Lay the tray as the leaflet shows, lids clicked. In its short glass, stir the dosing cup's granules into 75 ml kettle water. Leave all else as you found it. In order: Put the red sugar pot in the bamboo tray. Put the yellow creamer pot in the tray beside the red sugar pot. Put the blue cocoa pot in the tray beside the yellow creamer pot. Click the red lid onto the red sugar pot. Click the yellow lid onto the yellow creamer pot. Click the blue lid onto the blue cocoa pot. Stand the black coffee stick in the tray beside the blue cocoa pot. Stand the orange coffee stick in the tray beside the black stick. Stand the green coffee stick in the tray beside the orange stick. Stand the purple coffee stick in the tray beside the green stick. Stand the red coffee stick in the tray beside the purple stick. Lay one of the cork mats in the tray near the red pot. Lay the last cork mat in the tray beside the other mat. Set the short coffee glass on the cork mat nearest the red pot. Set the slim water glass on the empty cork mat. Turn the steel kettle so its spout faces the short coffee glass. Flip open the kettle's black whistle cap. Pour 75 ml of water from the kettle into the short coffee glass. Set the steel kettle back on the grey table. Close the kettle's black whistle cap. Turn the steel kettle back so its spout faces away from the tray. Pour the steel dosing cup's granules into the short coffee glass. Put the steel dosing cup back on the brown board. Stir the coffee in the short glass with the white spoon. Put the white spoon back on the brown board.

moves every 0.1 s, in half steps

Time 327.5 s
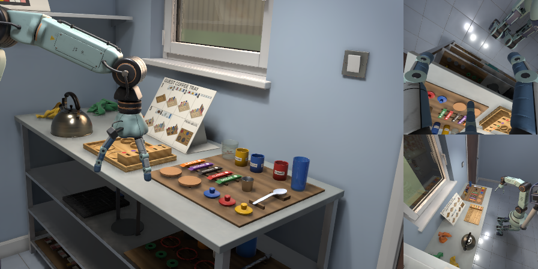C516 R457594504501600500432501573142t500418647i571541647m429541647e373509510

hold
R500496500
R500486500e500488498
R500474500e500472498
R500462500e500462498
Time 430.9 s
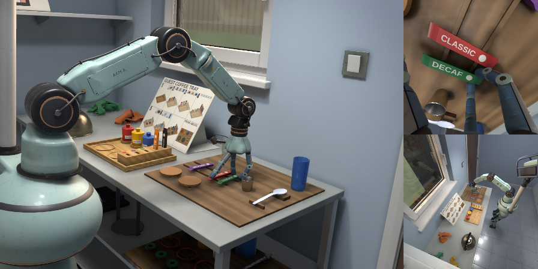C516 R538630592500600500575500566087t500384623i516509647m483510646e477517556

R498480498t500501501i501501500m501500500
R493458495
R487444489
R482444484t500501501i499499500m501500500
R476444478
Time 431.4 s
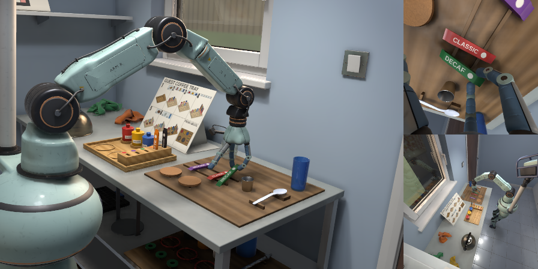C516 R535619590501600500575499566088t500385624i518510648m482510647e473509553

R469448473
R465458469
R467468471
R471474475
R476476478
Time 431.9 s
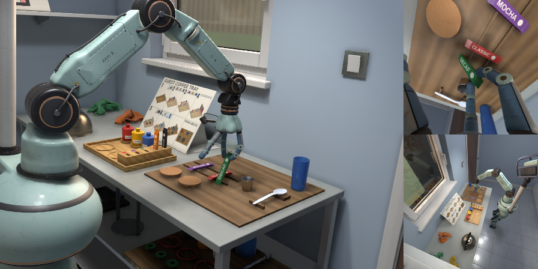C516 R527608582501600500575499566087t500385625i518509648m482510647e465496547

R483470486
R489466493
R496478498
R500494500
hold
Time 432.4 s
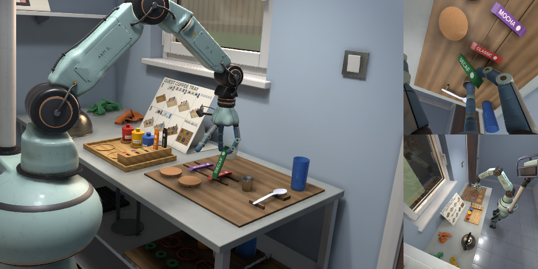C516 R524602580500600500575500566087t500385625i518509648m482510647e461491545

hold
R462474522506502495500t500499499
R424448544511502489500
R406440551513502487500
R407446553515500487500
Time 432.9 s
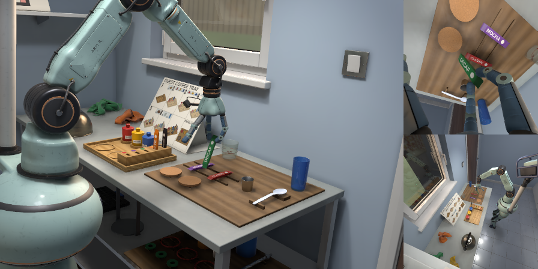C516 R511594588507600507576490565088t500385624i518509648m482510647e449482543

R409456555515500489500
R403464558515502489500
R399480560515502489500
R399492560513500489500
R399504560513500487500
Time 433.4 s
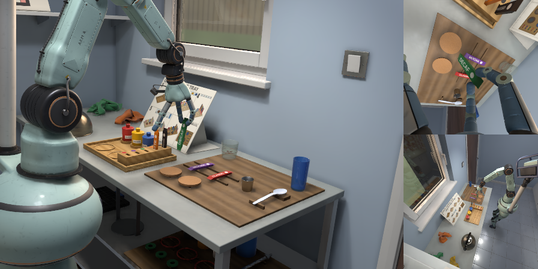C516 R487586603519596519574474562088t500385624i518509648m482510647e430472539

R399512560515502487500
R399518560515502489500
R401524558515502489500
R403528558515502489500
R409528555513500489500
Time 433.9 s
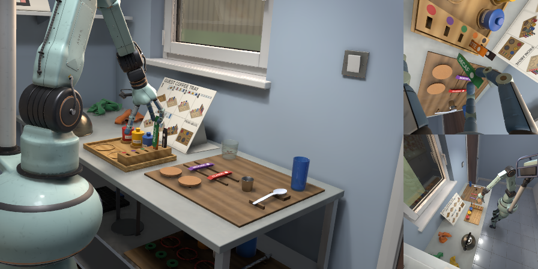C516 R457591621532589532570455556088t500385624i518509648m482510647e420472544

R443518536509500493500
R481506512
hold
hold
hold
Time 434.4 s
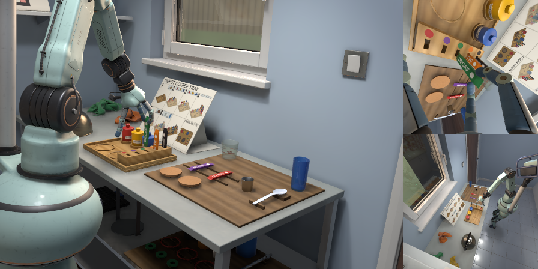C516 R450593626534587535569451554088t500385624i518509648m482510647e418473548

hold
R493508507495500488500
R485514513488500477500
R482516518485500473500
R483514516488502477500
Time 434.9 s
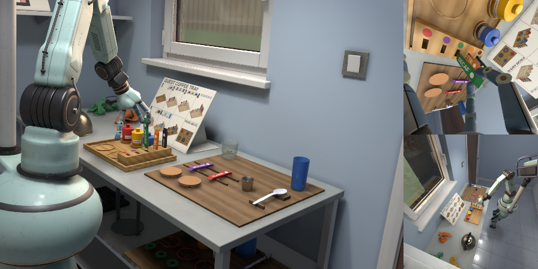C516 R448595627544585530563447557088t500385624i518509648m482510647e415476555

R489514509492502485500
R496514504
R498510504
R496508504
R504506496509500507500
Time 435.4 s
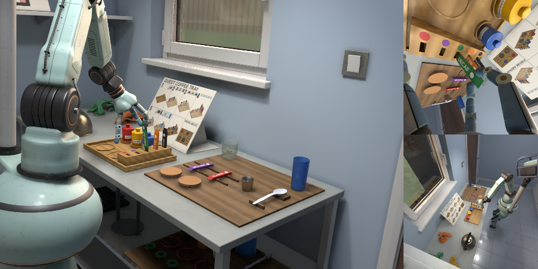C516 R446599630551582526559444559088t500385624i518509648m482510647e413479560

R515506485517500514500
R522506478522498518500
R520510478520498518500
R511508485511500513500
hold
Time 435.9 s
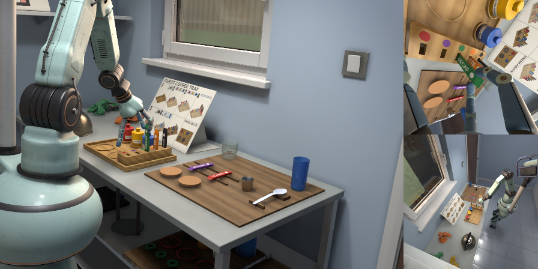C516 R450601625540583539566445551088t500385624i518509648m482510647e418476554

hold
R500514500
R500528500
R500534500
R500532500
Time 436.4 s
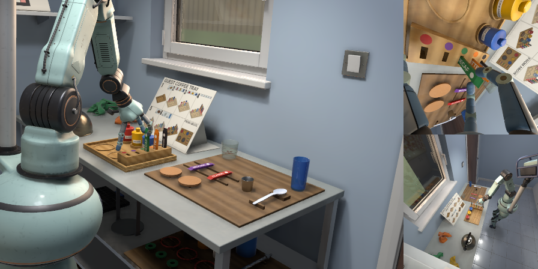C516 R450606625540583539566445551088t500385624i518509648m482510647e419478558

R500518500
R500506500
hold
hold
Rt500502502i508505500m492505500
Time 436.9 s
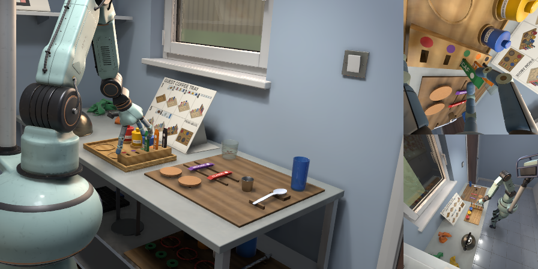C516 R450608625540583539566445550088t500385624i518509648m482510647e419480560

Rt500499500i509505499m491505499
Ri509505499m491505499
Rt500499499i502502500m498501500
Ri498500500m502499500
hold
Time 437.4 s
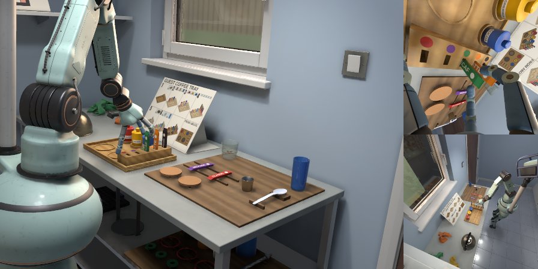C516 R450608625540583539566445551099t500384624i525514647m475514646e419480560

hold
Rm501499500
Rt500501500
hold
Rt500499500
Rt500497497
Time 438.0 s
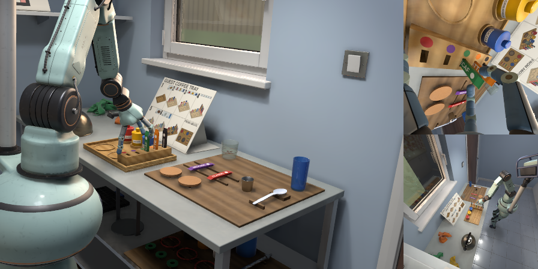C516 R450608625540583539566445551096t500386625i523513647m477513646e419480560

R502496500
R502472500
R506448499502500502500t500498498
R536448497509500511500
R568462493514500521500
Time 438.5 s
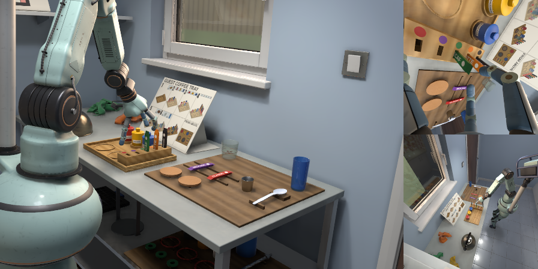C516 R455599625535583543570446548096t500385625i523513647m477513646e420475552

R568480493510500521500
R550490495505500514500
R540494498505500512500
R538496498503500512500t500499499
R542498496503500512500
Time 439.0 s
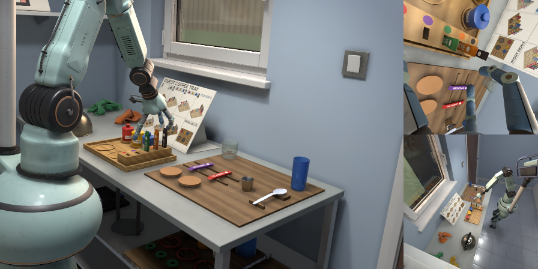C516 R468596624523585547576454546097t500385624i523513647m477513646e428475547

R558500496499498514500
R582506496492494521500
R600518494484490524500
R604530494476488522500
R598540497469488517500
